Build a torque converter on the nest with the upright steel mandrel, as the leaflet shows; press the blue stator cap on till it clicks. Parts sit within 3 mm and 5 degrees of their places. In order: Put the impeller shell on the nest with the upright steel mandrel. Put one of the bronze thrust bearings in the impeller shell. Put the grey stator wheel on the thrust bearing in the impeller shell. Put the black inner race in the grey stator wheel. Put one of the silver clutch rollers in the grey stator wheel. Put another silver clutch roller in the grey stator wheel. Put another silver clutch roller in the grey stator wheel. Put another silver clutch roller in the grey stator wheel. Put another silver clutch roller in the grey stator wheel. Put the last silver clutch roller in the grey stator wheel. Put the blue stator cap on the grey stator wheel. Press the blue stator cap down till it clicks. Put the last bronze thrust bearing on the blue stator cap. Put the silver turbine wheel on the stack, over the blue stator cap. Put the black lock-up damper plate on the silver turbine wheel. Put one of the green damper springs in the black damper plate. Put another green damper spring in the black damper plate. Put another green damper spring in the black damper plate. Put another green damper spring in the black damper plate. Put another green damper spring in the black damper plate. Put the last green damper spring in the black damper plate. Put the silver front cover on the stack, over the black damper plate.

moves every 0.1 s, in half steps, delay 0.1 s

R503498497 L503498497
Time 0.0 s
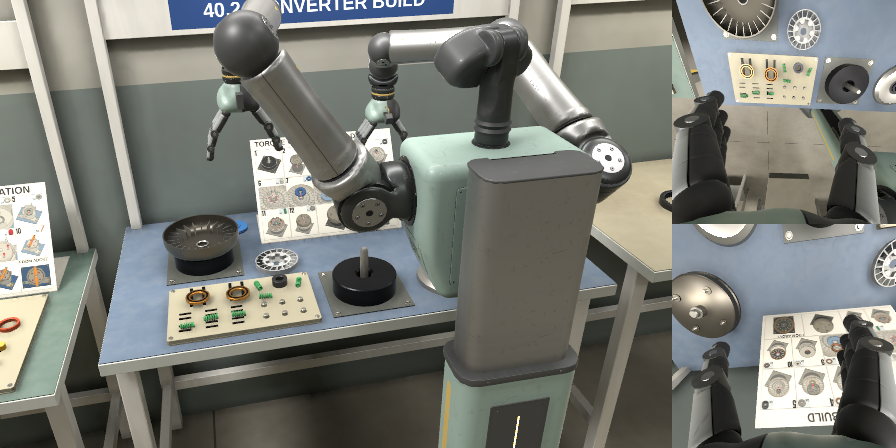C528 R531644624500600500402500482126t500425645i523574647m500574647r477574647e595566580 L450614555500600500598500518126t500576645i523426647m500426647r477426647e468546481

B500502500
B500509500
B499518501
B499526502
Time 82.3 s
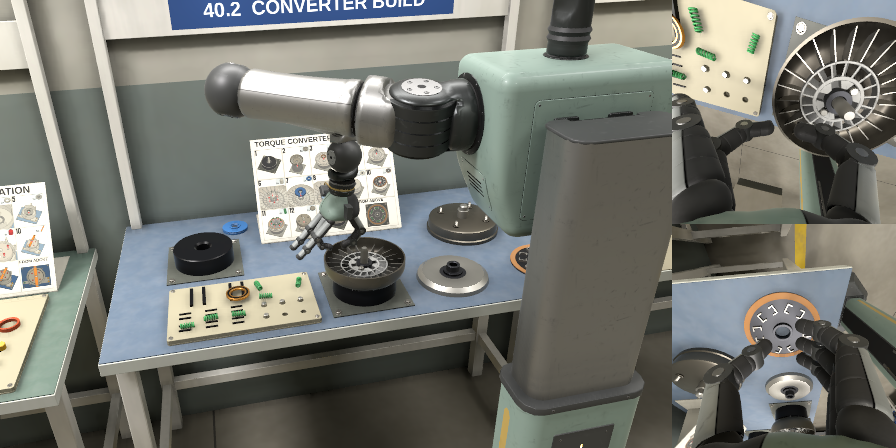C528 R655678589487599494521497402027t500477645i523522646m500521646r477522646e719574555 L497677549491600497591509541020t500520629i523401632m500482630r477399631e454572512

L403506475498464504500r500499499
L408512476498464504500
L422524480497464503500
L436540483497464503500
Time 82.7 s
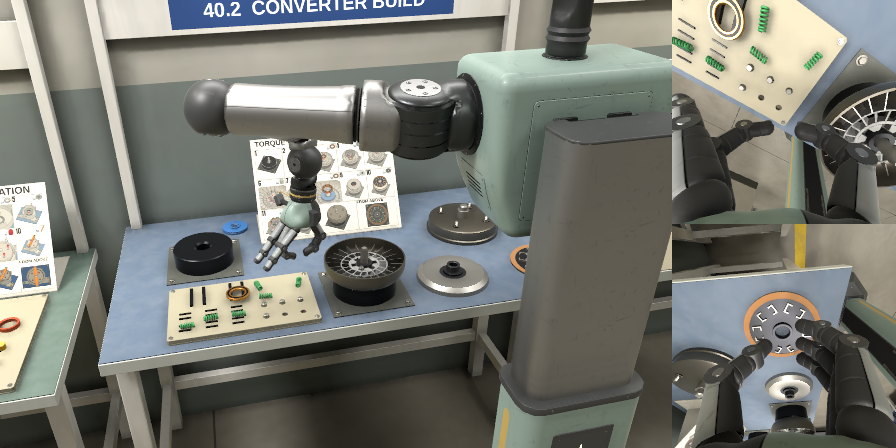C528 R655678589487599494521497402027t500477645i523522646m500521646r477522646e719574555 L476679544491599493576511564021t500521629i523401632m500482630r477398629e448575495

L455554490498466504500
L472562493500470503500
L486556497500476503500
L494544497501482501500
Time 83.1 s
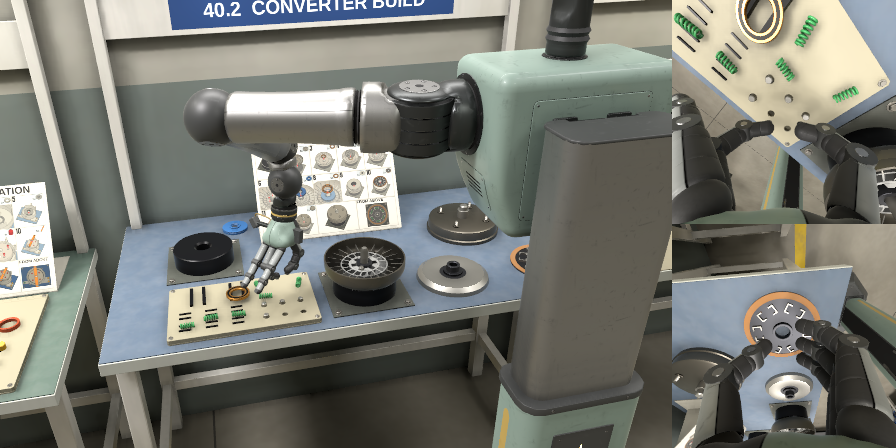C528 R655678589487599494521497402027t500477645i523522646m500521646r477522646e719574555 L467691542492599489558514580021t500521629i523401632m500482630r477398629e448578494

L500522497
hold
L503498497500500500500
L501498499
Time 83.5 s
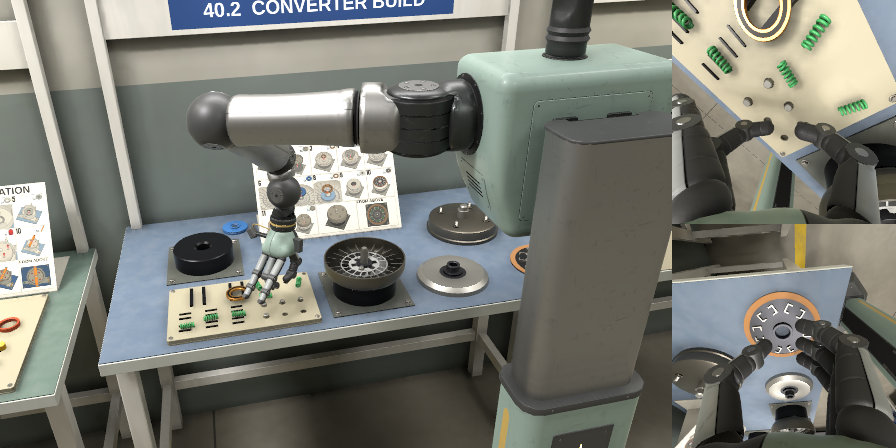C528 R655678589487599494521497402027t500477645i523522646m500521646r477522646e719574555 L466696542492599489553514583021t500521629i523401632m500482630r477398629e449581495

hold
hold
hold
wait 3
L500520497
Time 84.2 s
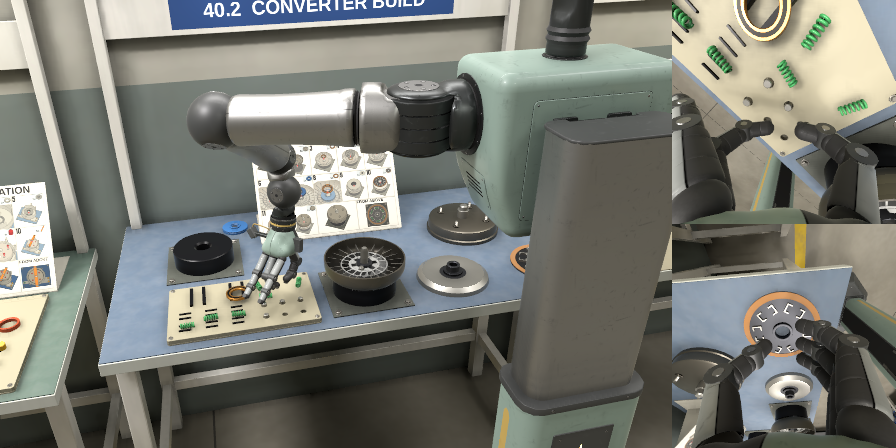C528 R655678589487599494521497402027t500477645i523522646m500521646r477522646e719574555 L467696542493599488553514583021t500521629i523401632m500482630r477398629e449581496

L500542497
L500544497
L500540497
L500528497
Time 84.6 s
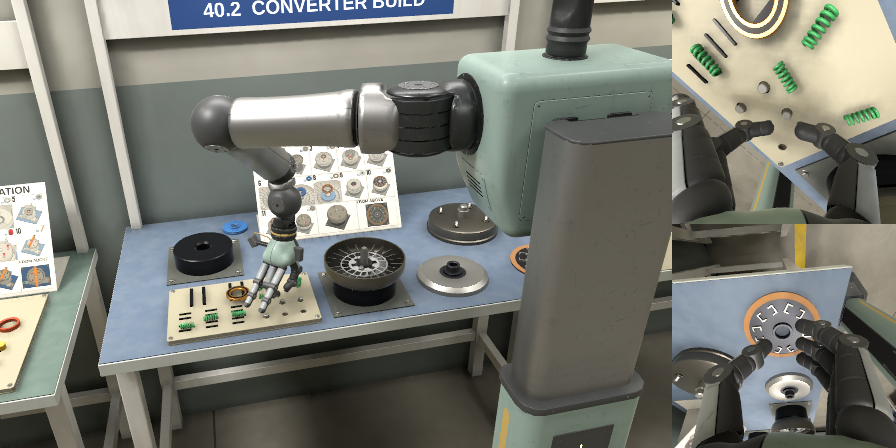C528 R655678589487599494521497402027t500477645i523522646m500521646r477522646e719574555 L467703542493599488553514583021t500521629i523401632m500482630r477398629e450583499

L500520497e503516506
Le501512501
hold
hold
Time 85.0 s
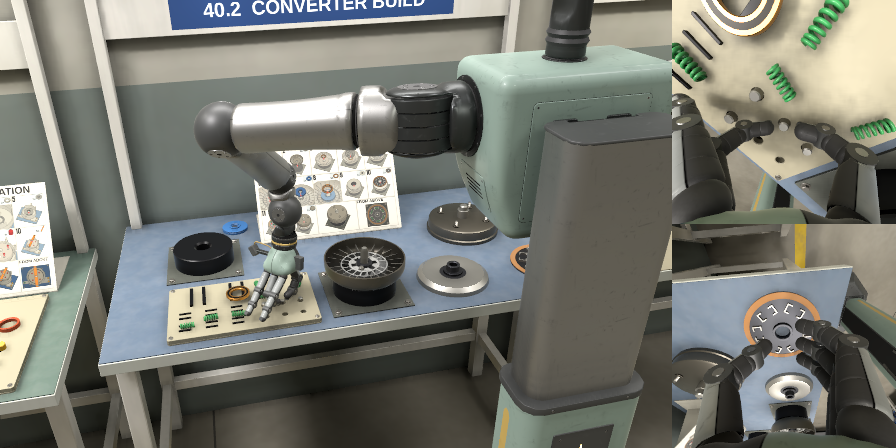C528 R655678589487599494521497402027t500477645i523522646m500521646r477522646e719574555 L466708541493599488553514583021t500520629i523401632m500482630r477398629e450586500

L501500499
Lt500498500m500502500
Lt500495500m500505500
hold
Lm500505500
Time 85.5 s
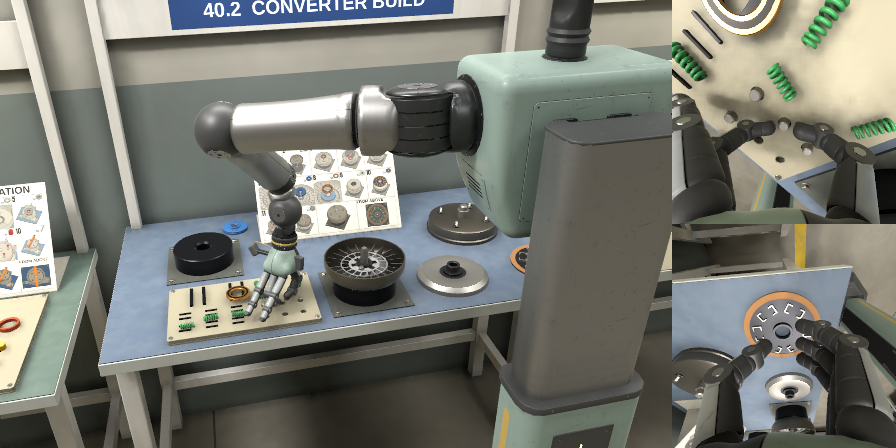C528 R655678589487599494521497402027t500477645i523522646m500521646r477522646e719574555 L466708541493599489553514583014t500517629i523401632m500485631r477398629e450586500

Lt500497500m500505500
Lt500497500m500505500
Lt500497500m500505500
Lt500499500m500499500
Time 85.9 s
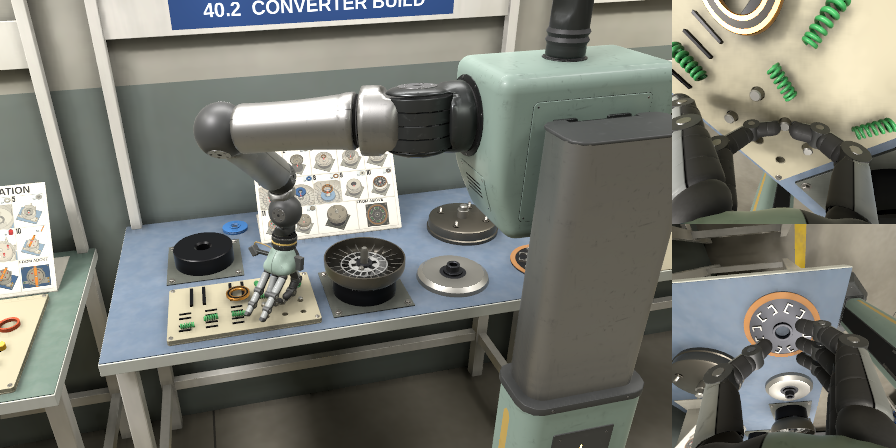C528 R655678589487599494521497402027t500477645i523522646m500521646r477522646e719574555 L466708541493599488553514583008t500515629i523401632m500489631r477398629e450586500

L500498500t500498498i500497498m500505497r500502501
L500494500i500498499r500503502
L501486499t500497498m500507497r500504503
L500472497500502500500i500501501
L500454497500504500500r500502502
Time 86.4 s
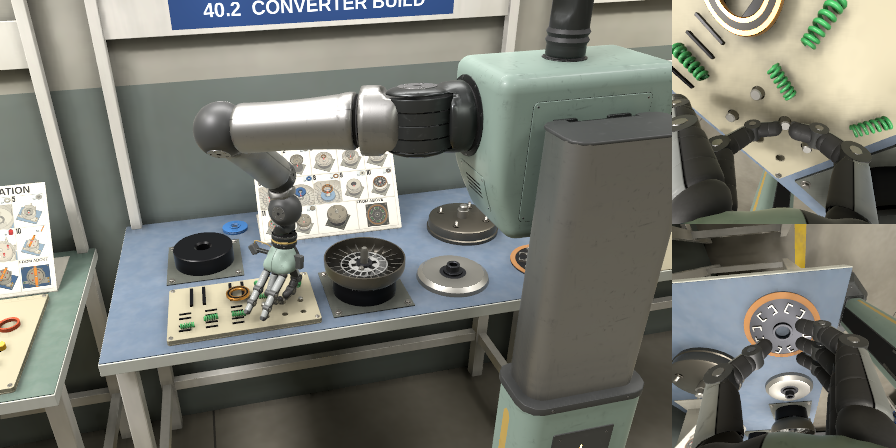C528 R655678589487599494521497402027t500477645i523522646m500521646r477522646e719574555 L467706542493599489553514583006t500514628i523400631m500490630r477401631e450586499

L501428499501512499500t500495498i500501501m500507496r500503503
L504406499501520499500i500501501m500508496r500504503
L518400505501524499500t500494497i500502501m500509495r500504503
L537406517501526499500
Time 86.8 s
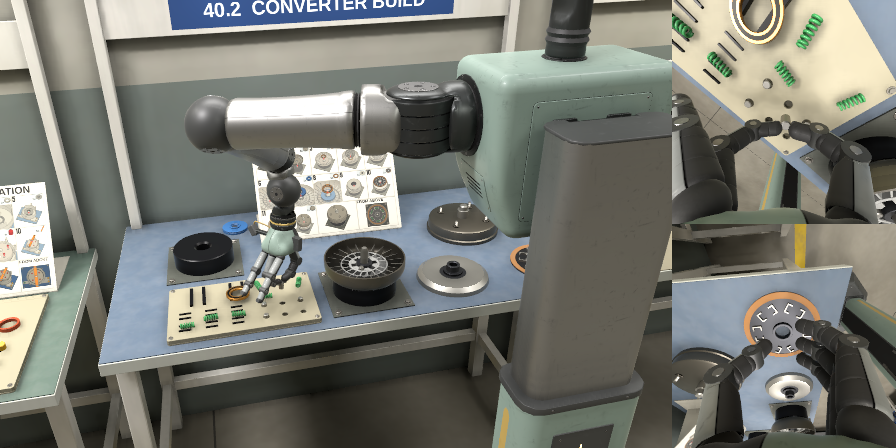C528 R655678589487599494521497402027t500477645i523522646m500521646r477522646e719574555 L467692542492599490561512579006t500514629i523401632m500491630r477404634e448581492

L564438531501526499500t500493496i500501501m500511494r500502501
Re497500503 L586466540500526497500i500505503m500512494r500502502e514482571
L597484547500526497500t500492495m500513493r500502502
L598490548501524499500t500491495i500503502m500513492
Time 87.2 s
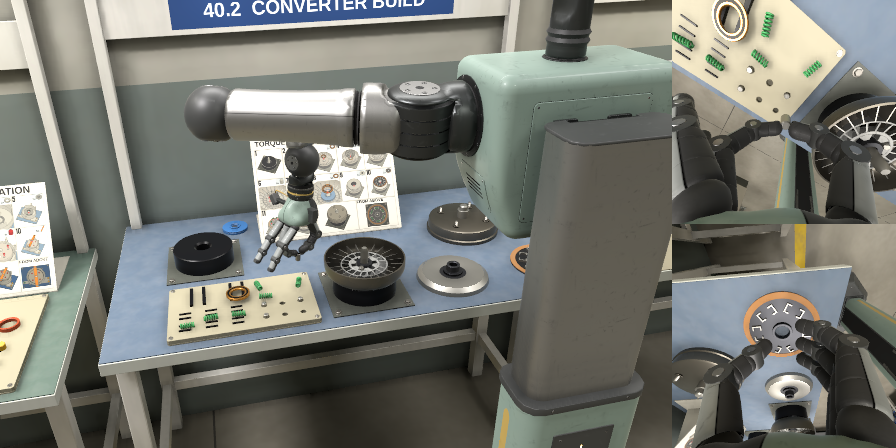C528 R655678589487599494521497402027t500477645i523522646m500521646r477522646e719574555 L482677549492599494577510563005t500514629i523406636m500491631r477407637e450576503

L600494544501522499500t500491494i500502502m500514491r500501500e538486601
L600496544502522496500e549476604
L589504541502522496500t500490493i500504502m500515490
L579514536502522496500t500489493i500501501m500516489r500502502
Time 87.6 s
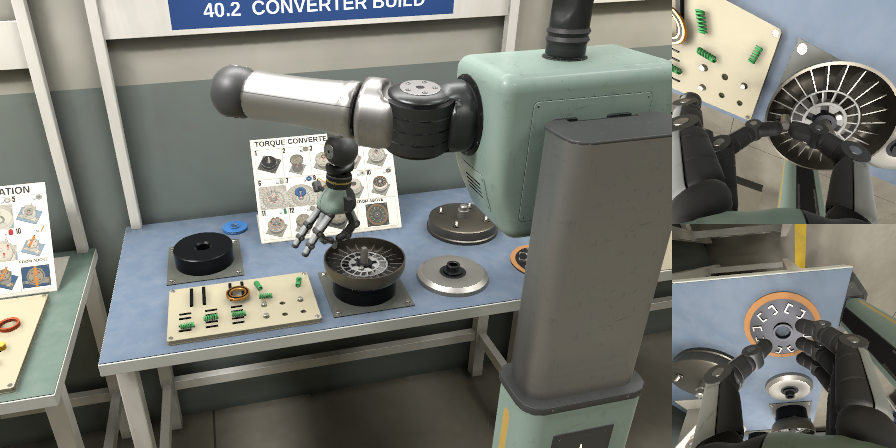C528 R655678589487599494521497402027t500477645i523522646m500521646r477522646e719574555 L501676558492600496585509551005t500514629i523408637m500491631r477409638e457573519

L549528520500518497500i500501501m500517489r500503502
L518534508501512499500t500488492i500502501r500504503
L501524499501506499500i500500499m500518488r500501501
Lt500487492i500500499m500519487r500502501
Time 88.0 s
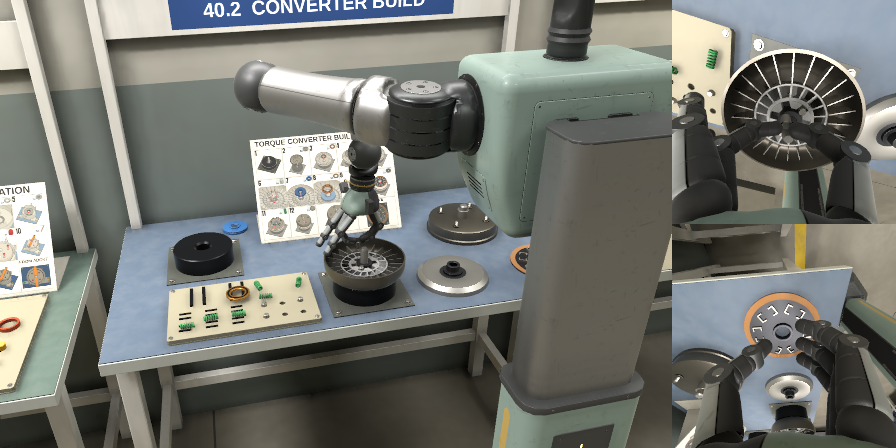C528 R655678589487599494521497402027t500477645i523522646m500521646r477522646e719574555 L513682564493600497592507539005t500514629i523411640m500491631r477411640e464576530

Lt500487491i500502501r500500499
Lt500486491i500504502m500520486r500499499
Li500494496r500493495
Li500485489r500485489
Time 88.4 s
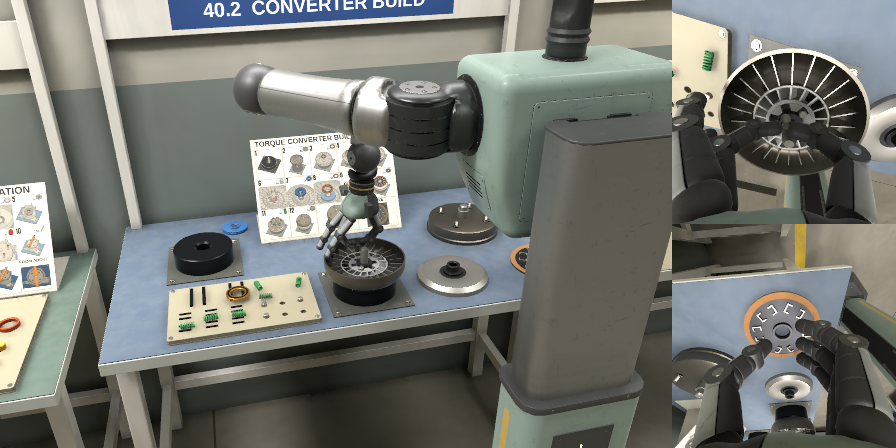C528 R655678589487599494521497402027t500477645i523522646m500521646r477522646e719574555 L512683564493600497592507538005t500514629i523413640m500491631r477411639e464576530

Li500486490
Li500490492
Lr500497497
Li500498498
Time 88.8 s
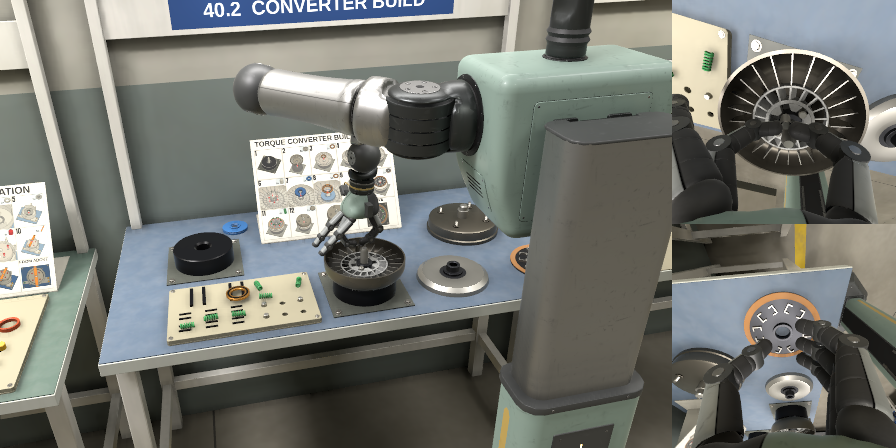C528 R655678589487599494521497402027t500477645i523522646m500521646r477522646e719574555 L512683564494600497592507538005t500514630i523398630m500491631r477398629e464576530

Lr500499499
hold
hold
hold
L499512499
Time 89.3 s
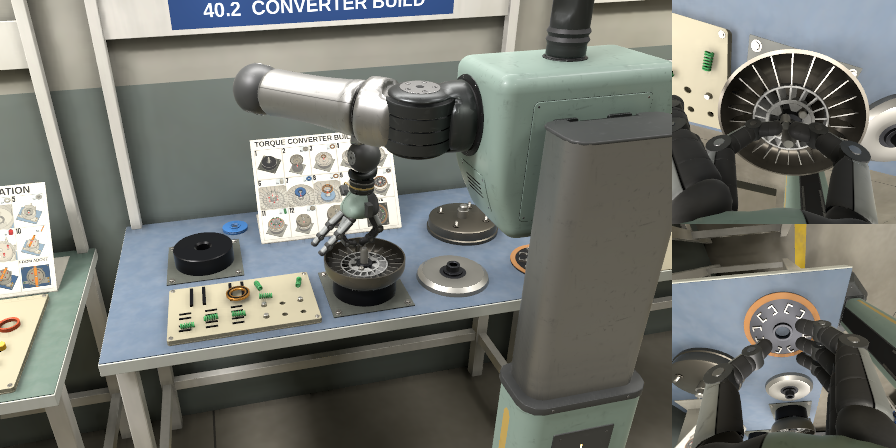C528 R655678589487599494521497402027t500477645i523522646m500521646r477522646e719574555 L512683564494600497592507538005t500514630i523397628m500491631r477398629e464576530

L496524498
L496522498
L499514499
L502512496
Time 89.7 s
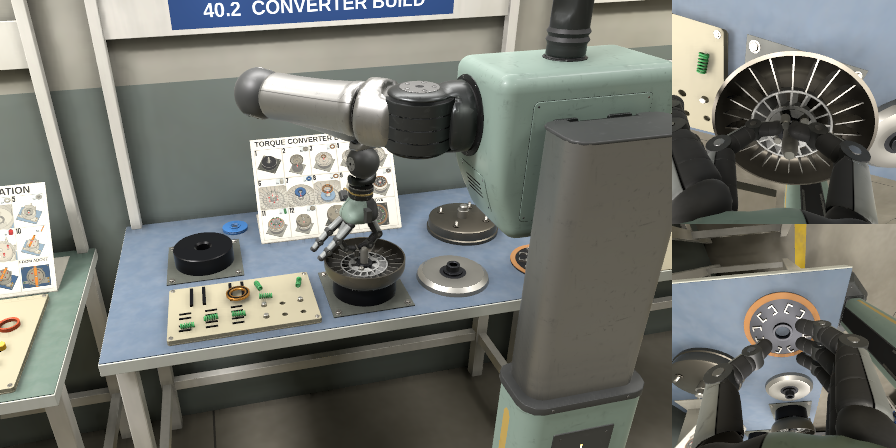C528 R655678589487599494521497402027t500477645i523522646m500521646r477522646e719574555 L512687564494600497592507538005t500514630i523397628m500491631r477397629e464578530

L503512494
L502512496
L500512497
L499508499
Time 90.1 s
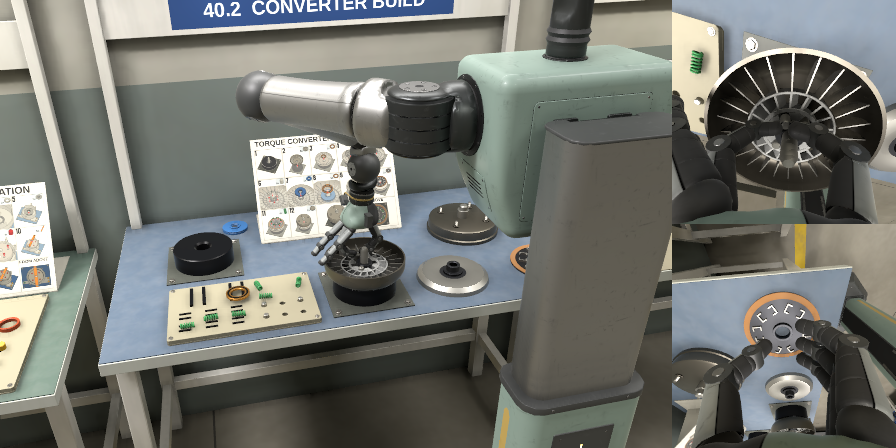C528 R655678589487599494521497402027t500477645i523522646m500521646r477522646e719574555 L512690564493600497592507538005t500514630i523397628m500491631r477397629e465580531

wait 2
L500498497
Lt500489493m500516490
Lt500496498m500506497r500499500
L499496499t500501500m500500501
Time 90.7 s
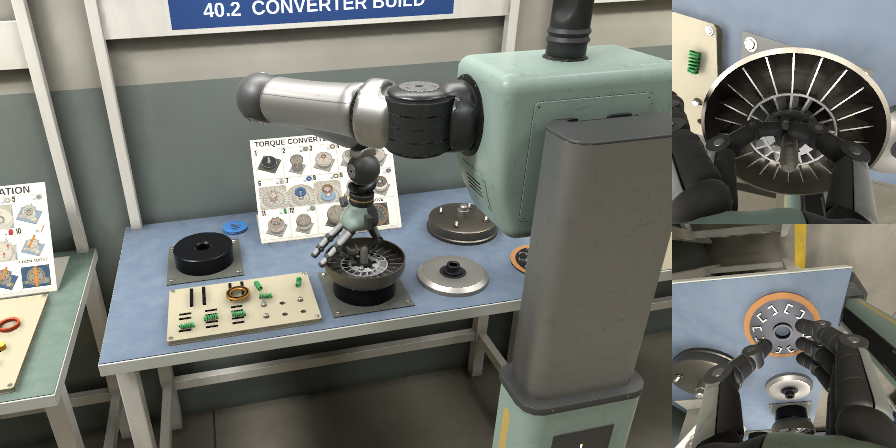C528 R655678589487599494521497402027t500477645i523522646m500521646r477522646e719574555 L512691564494600497592507538005t500514630i523397628m500491631r477397629e465581531

Lm500499500
L500490497t500501500r500499500
L500466497500498500500t500502500m500498500
Re497502503 L496440496501496501500t500504500i500500501m500494500r500501501e495462494
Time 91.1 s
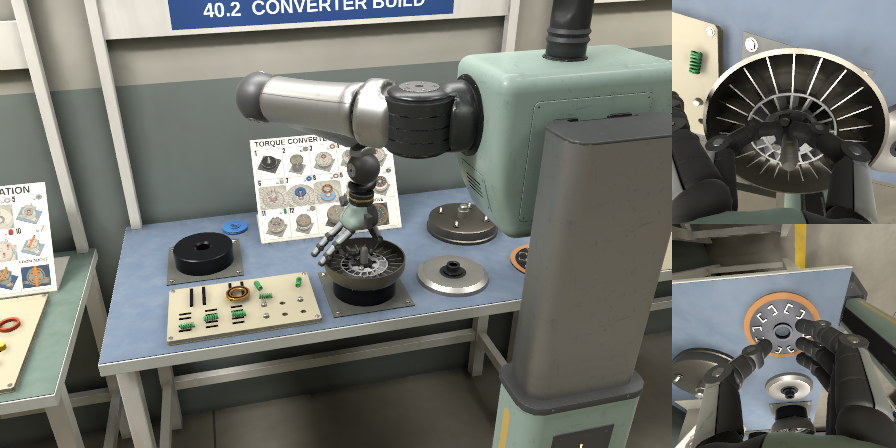C528 R655678589487599494521497402027t500477645i523522646m500521646r477522646e719574555 L512690564493600497592507538006t500514630i523397628m500490631r477397629e465580531

L471438486500494503500t500507499m500491499r500500501
L442450472499494501500t500505499i500501501m500493499
L417472462499494501500
L401492455497494503500t500501500i500499499
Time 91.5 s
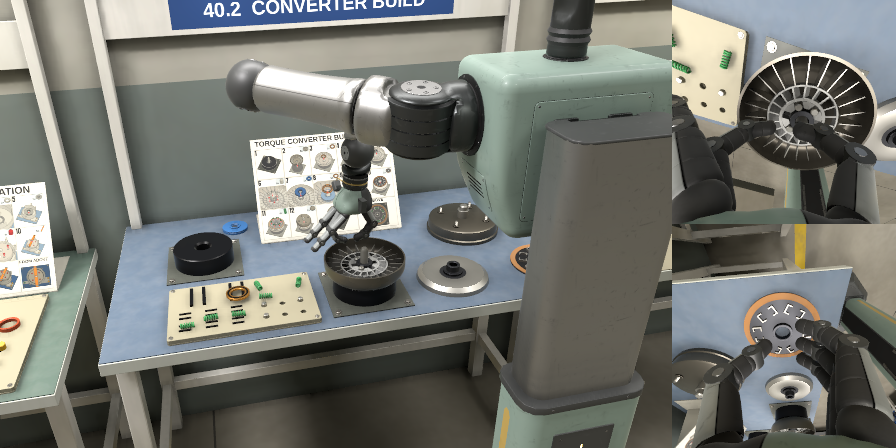C528 R656678589487599494521497402027t500477645i523522646m500521646r477522646e719575555 L504677560492600497590508542020t500520629i523398630m500482631r477397629e457573519

L397500453497494503500
L398500457499494501500
L400500456500494503500
L401502455498494504500
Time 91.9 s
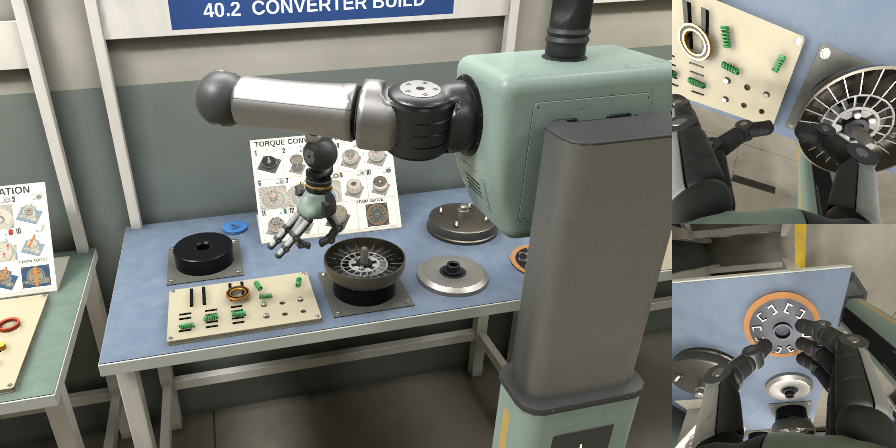C528 R655678589487599494521497402027t500477645i523522646m500521646r477522646e719575555 L484677552492600496588509546021t500521629i523398630m500482631r477399630e450574503

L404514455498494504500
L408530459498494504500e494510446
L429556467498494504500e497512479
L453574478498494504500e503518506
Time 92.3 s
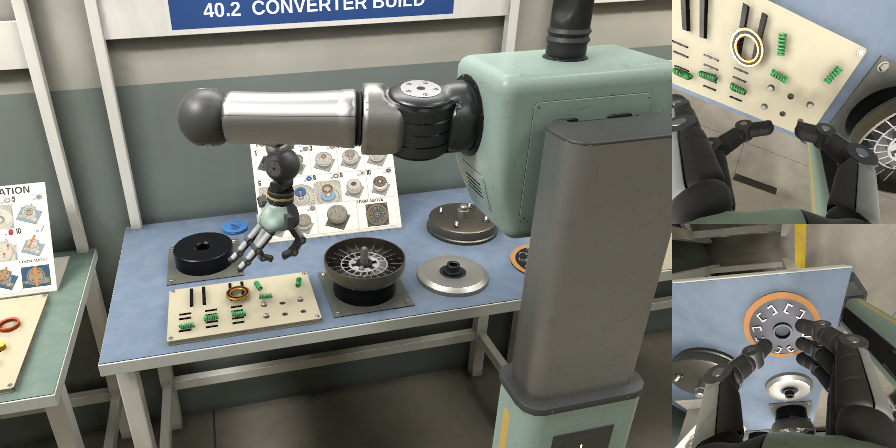C528 R655678589487599494521497402027t500477645i523522646m500521646r477522646e719574555 L461682542489599494586512550021t500521629i523398630m500482631r477399630e447577485

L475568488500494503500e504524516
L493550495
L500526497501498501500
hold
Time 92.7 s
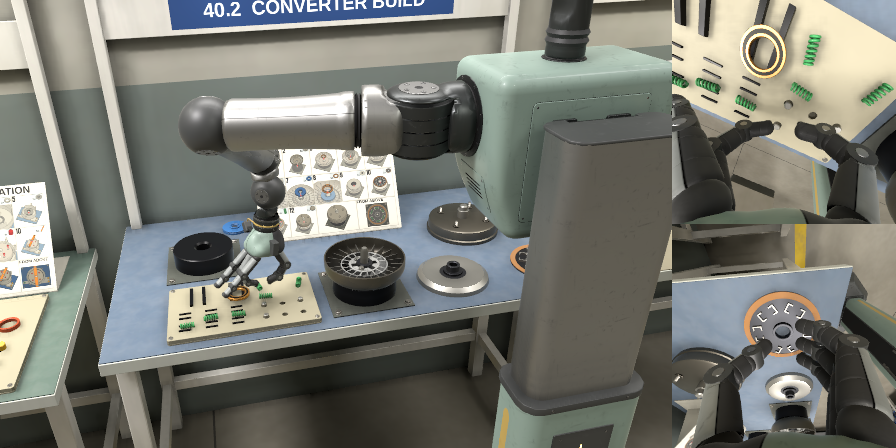C528 R655678589487599494521497402027t500477645i523522646m500521646r477522646e719575555 L456695540488599493584514553021t500521629i523398630m500482631r477399630e447580488

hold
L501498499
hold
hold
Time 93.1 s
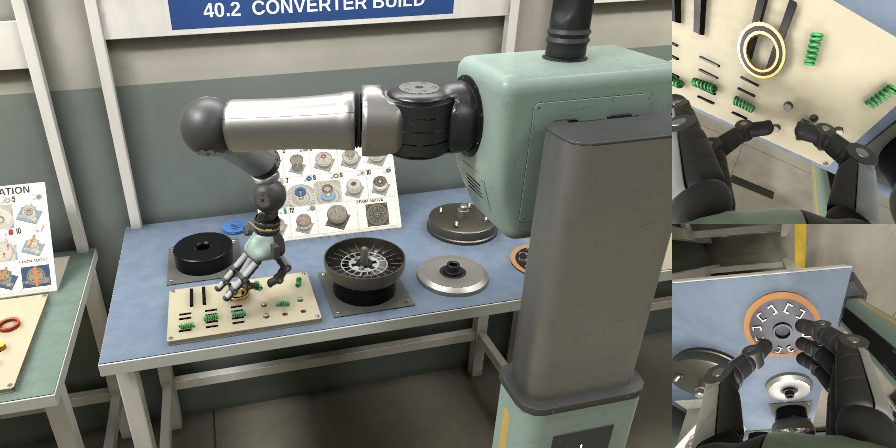C528 R655678589487599494521497402027t500477645i523522646m500521646r477522646e719575555 L456696540488599493583514553021t500521629i523398630m500482631r477399630e448581488

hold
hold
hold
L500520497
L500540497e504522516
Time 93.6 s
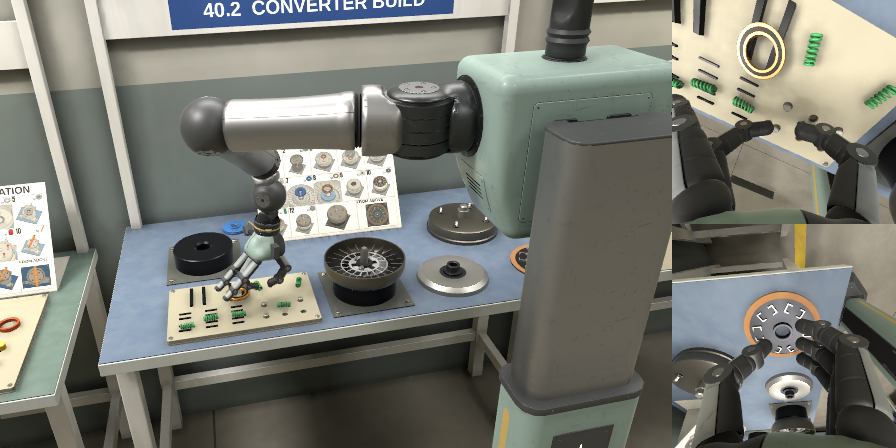C528 R655678589487599494521497402027t500477645i523522646m500521646r477522646e719575555 L456696540488599493583514553021t500521629i523398630m500482631r477399630e448581489

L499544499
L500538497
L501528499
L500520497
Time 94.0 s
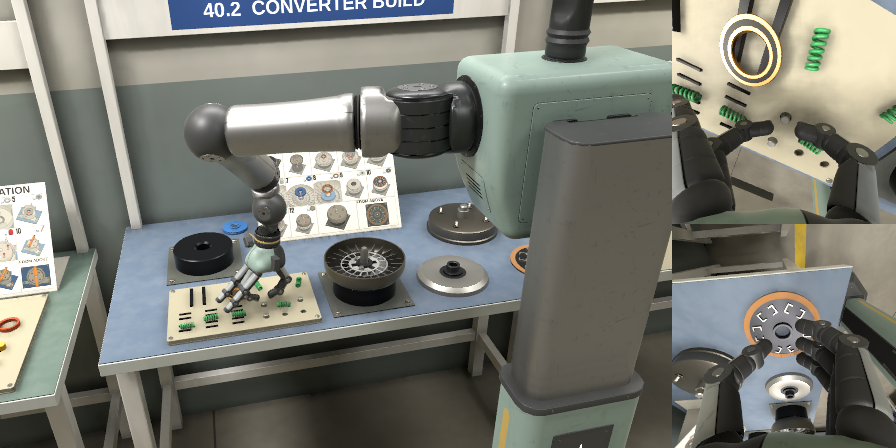C528 R655678589487599494521497402027t500477645i523522646m500521646r477522646e719575555 L456705540488599493583514553021t500521629i523398630m500482631r477399630e448585491

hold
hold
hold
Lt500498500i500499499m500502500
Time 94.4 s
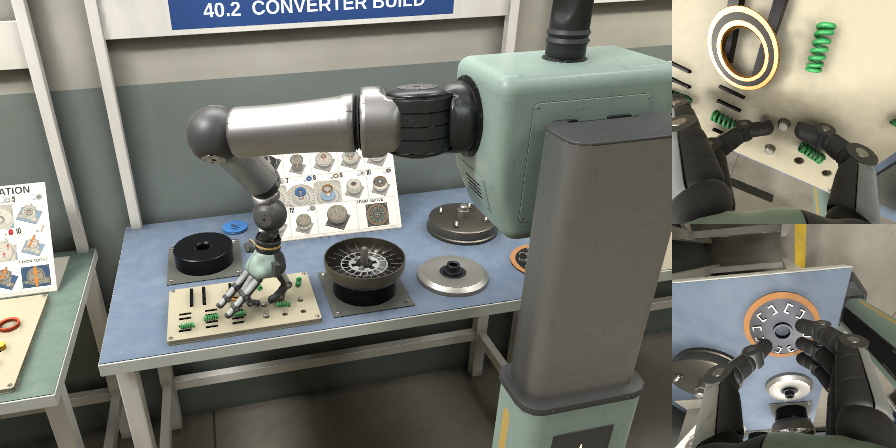C528 R655678589487599494521497402027t500477645i523522646m500521646r477522646e719575555 L456708539488599493583514553021t500521629i523398630m500482631r477399630e448586492

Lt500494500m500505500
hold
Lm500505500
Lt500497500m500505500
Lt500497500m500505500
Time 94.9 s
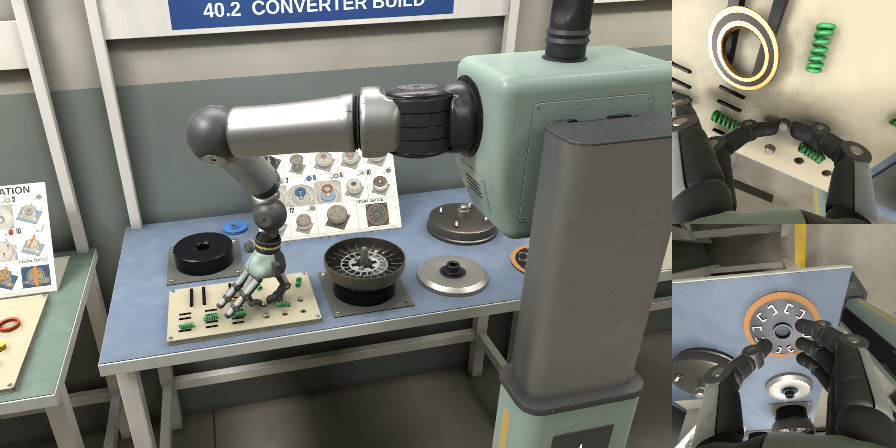C528 R655678589487599494521497402027t500477645i523522646m500521646r477522646e719575555 L456708540488599493583514553011t500515629i523399631m500487631r477399630e448586492

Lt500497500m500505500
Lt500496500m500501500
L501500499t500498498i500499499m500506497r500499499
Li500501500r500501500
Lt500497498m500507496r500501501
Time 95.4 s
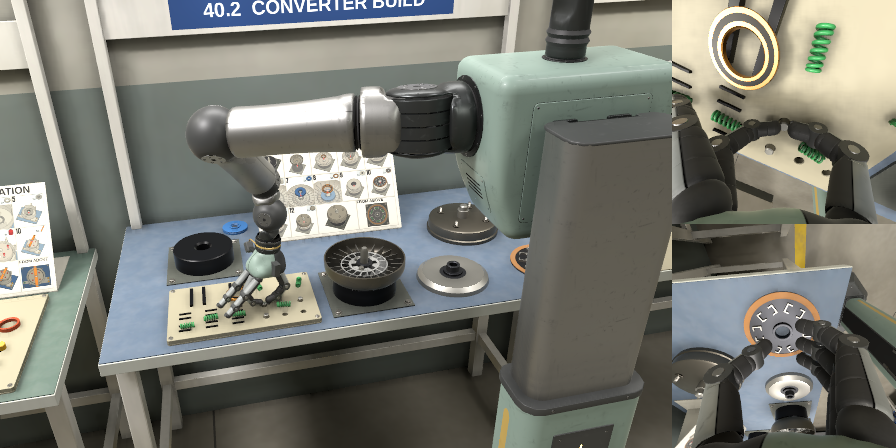C528 R655678589487599494521497402027t500477645i523522646m500521646r477522646e719575555 L456707540488599493583514553006t500513629i523399631m500489631r477399631e448586492

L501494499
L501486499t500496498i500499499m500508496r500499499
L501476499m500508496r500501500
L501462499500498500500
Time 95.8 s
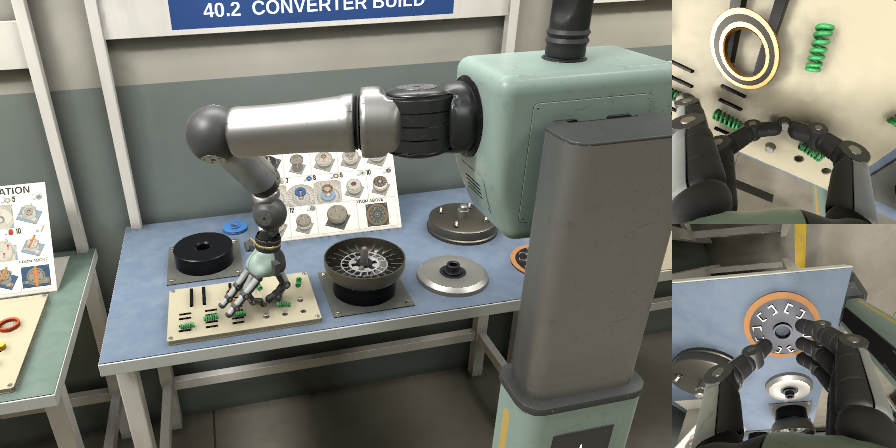C528 R655678589487599494521497402027t500477645i523522646m500521646r477522646e719575555 L456706540488599493583514553006t500514629i523404635m500490631r477401632e448585492

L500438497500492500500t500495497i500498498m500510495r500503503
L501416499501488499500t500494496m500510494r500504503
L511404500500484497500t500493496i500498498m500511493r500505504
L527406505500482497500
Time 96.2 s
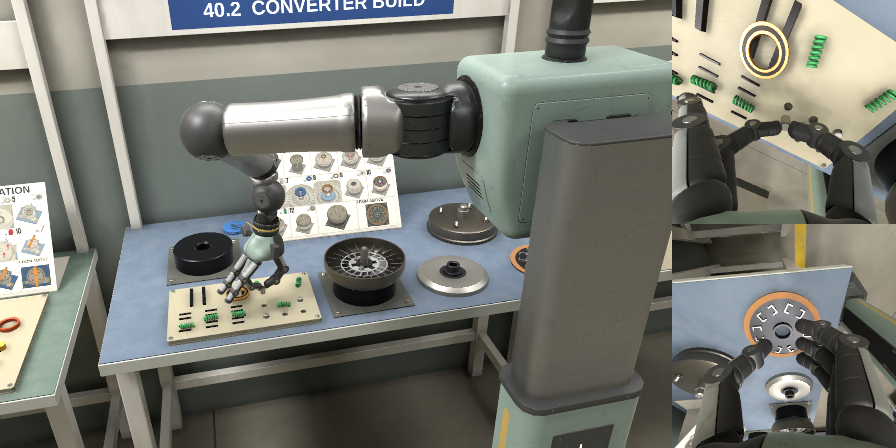C528 R655678589487599494521497402027t500477645i523522646m500521646r477522646e719575555 L456694540489599493581513558006t500514629i523406636m500490631r477404634e447582485

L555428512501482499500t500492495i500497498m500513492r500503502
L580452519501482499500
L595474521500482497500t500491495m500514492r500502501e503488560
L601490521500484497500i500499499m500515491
